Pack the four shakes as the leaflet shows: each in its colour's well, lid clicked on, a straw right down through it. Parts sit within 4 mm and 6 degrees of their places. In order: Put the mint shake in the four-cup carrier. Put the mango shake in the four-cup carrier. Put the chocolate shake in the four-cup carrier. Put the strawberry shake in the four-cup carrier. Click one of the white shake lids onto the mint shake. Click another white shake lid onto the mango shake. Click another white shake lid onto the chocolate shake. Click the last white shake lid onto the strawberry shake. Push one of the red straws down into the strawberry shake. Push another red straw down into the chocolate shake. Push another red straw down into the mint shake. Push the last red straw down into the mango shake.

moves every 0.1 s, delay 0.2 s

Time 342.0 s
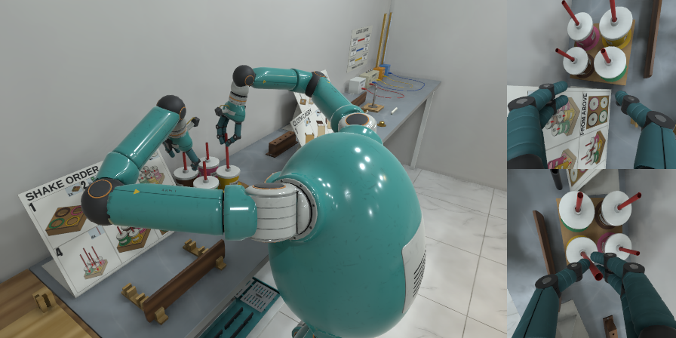C529 R473623525472596501428478566001t500489646i512507646m488509648e553581561 L442618489496586551577535447069t500544645i512458647m488457647e425594392

R500522500
R500516500
R500511500
R500510500e501501501
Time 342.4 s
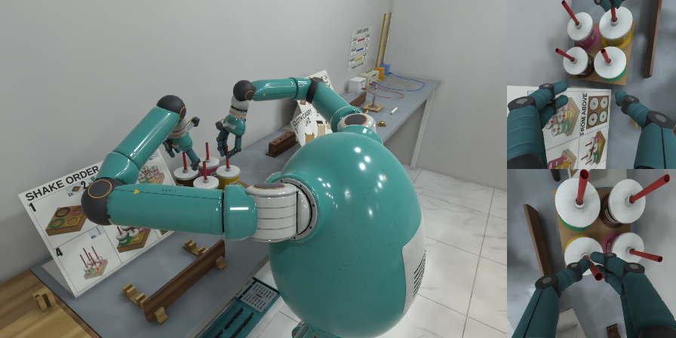C529 R473632525472596501429478566001t500489646i512507646m488509648e553585562 L442618489496586551577535447069t500544645i512458647m488457647e425594392

R500509500
R500507500501500500500t500502499m500496498
R500504500t500501500m500499500
Rt500499500i500501500m500501500
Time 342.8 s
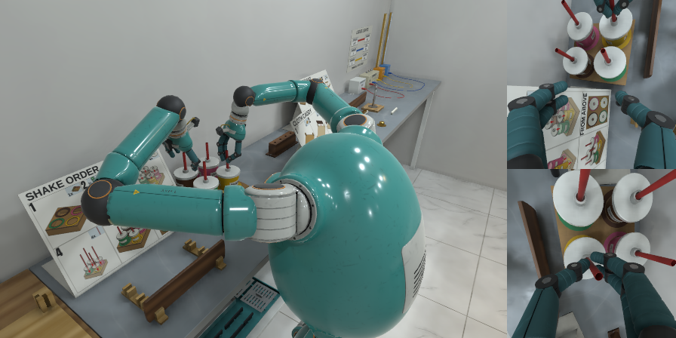C529 R473636525471596502428477566001t500489646i512507646m488509647e553586562 L442618489496586551577535447069t500544645i512458647m488457647e424594392

Rt500498500i500503500m500502500
Rt500496500i500504500m500503500
R500501500t500495500i500505500m500504500
Rt500492500i500509501m500509500
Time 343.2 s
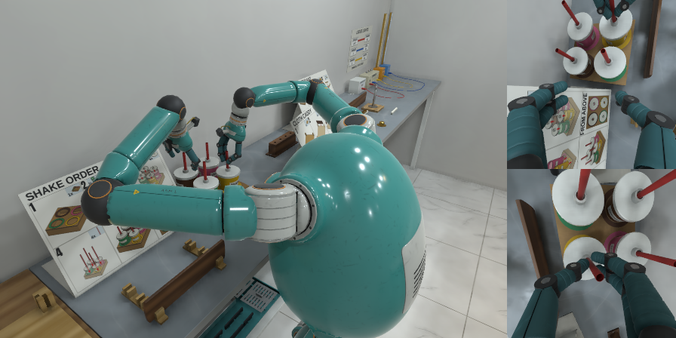C529 R473637525472596502428477566006t500487646i512509646m488512648e553586562 L442618489496586551577535447069t500544645i512458647m488457647e424594392

Rt500494500i500508501m500507499
hold
Ri500503500m500501499
hold
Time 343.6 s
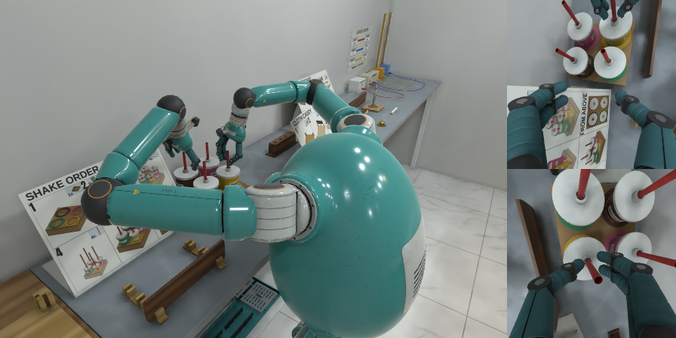C529 R473637524472596502428477566021t500480646i512517647m488519647e553587562 L442618489496586551577535447069t500544645i512458647m488457647e424594392

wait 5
R500493500 L498498498500498499500t500508500i500491500m500492500
R500484500 L495496495501495499500t500510500i500489500m500490500
R500471500 L491492490503491499500
R500463501t500496500i500504500m500504500 L488489486504487498500
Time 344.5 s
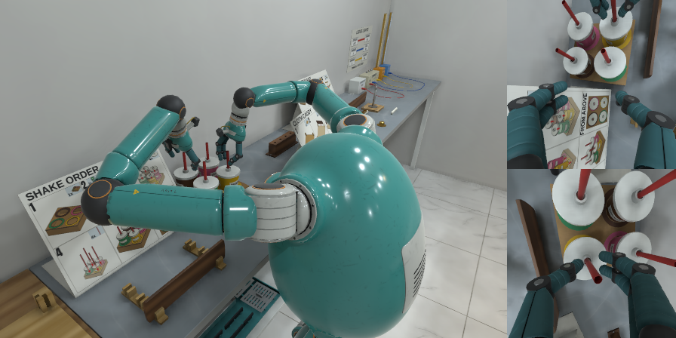C529 R473635525472596502428477566022t500480646i512519646m488519646e553585562 L441618489495586551579534449078t500548646i512453647m488453647e424594391

R501463504499502502500t500488500i500513500m500512500 L486487483505485497500
R503467508499506503500t500480500i500520500m500520500 L485487482505484497500
R506472512498511505500t500476499i500525500m500525500 L484486482505483497500
R507475515497515507500t500477499i500524500m500524500 L484485482505483497500
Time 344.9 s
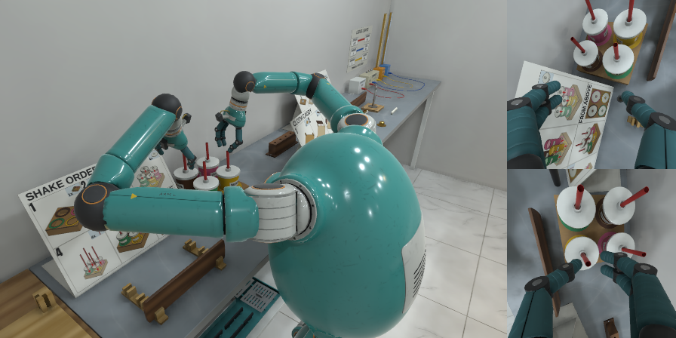C529 R473620526470595502431477568036t500472646i512526647m488526647e555579562 L436613482488583555588535467089t500554646i512447647m488448647e425592382

R508477517497517507500i500516500 L484485482505483497500
R508478518497518507500 L484486482505483497500
R508479518497518508500 L484486482505482497500
R507479518497517508500 L484486482505483498500
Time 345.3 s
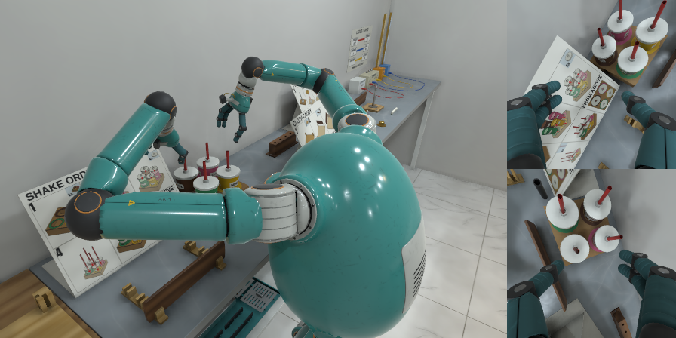C529 R476609532462592506450474582087t500447645i512551647m488551647e564575562 L429606474477579557595532493089t500554645i512447647m488448647e426589373

R508479518497517507500e519490498 L486486484505484498500e505490484
R508479518497517507500 L487488485504485498500
R508478518498517508500 L490491489503489498500
R508480518498518508500 L493495493502494499500
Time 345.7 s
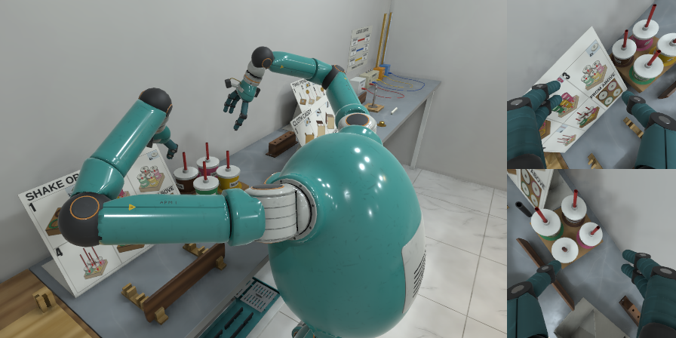C529 R479600541454588513476474594089t500446645i512553647m488553647e572572562 L422600467466576556594528520089t500554645i512447647m488448647e428585367

R507479518497518508500 L496498497501497499500
R507478517497517508500
R508478517497517507500
R508479518497517507500
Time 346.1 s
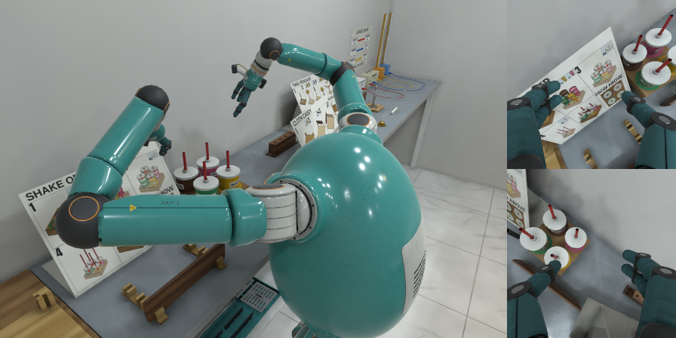C529 R482591548448583522504477597090t500446645i512553647m488553647e578570561 L420598464463575555592525528089t500554645i512447647m488448647e429585365

R507480517498517507500
R506482515498515507500
R504486511498511505500
R503491508499507503500
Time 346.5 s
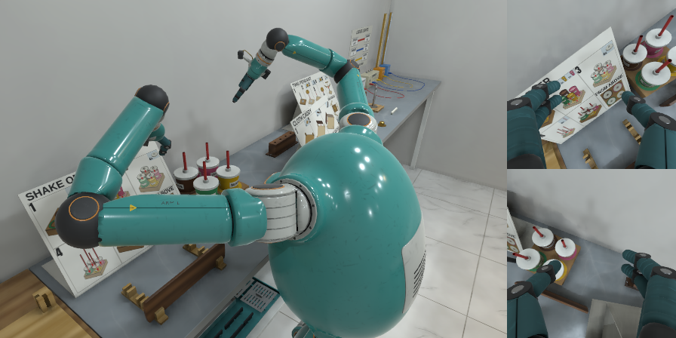C529 R485582556446578532530483594090t500446645i512553647m488553647e581568560 L420598464463575555592525528089t500554645i512447647m488448647e429585365

hold
hold
R500500500500501500500
hold
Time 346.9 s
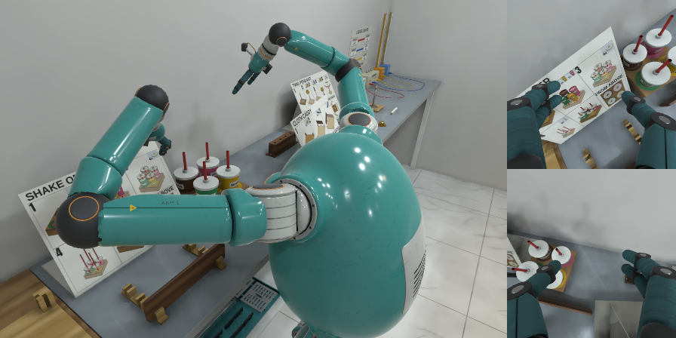C529 R486579559446577535539486591090t500446645i512553647m488553647e581567560 L420598464463575555592525528089t500554645i512447647m488448647e429585365

hold
hold
hold
hold
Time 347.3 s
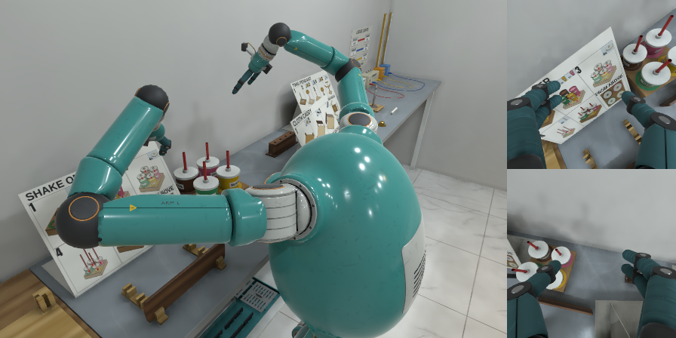C529 R486578559446577535540486591090t500446645i512553647m488553647e581567560 L420598464463575555592525528089t500554645i512447647m488448647e429585365

hold
hold
hold
hold
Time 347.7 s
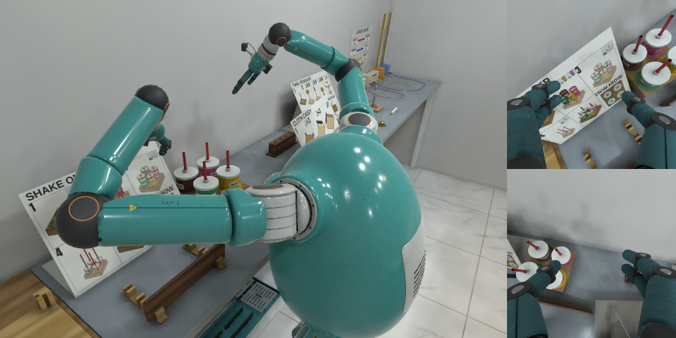C529 R486579559446577535540486591090t500446645i512553647m488553647e581567560 L420598464463575555592525528089t500554645i512447647m488448647e429585365

hold
hold
hold
hold
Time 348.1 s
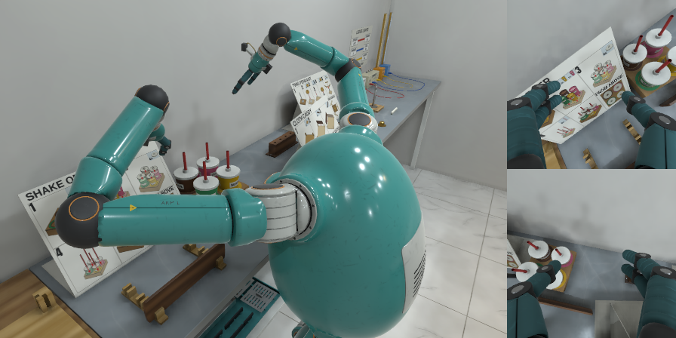C529 R486579559446577535540486591090t500446645i512553647m488553647e581567560 L420598464463575555592525528089t500554645i512447647m488448647e429585365

done
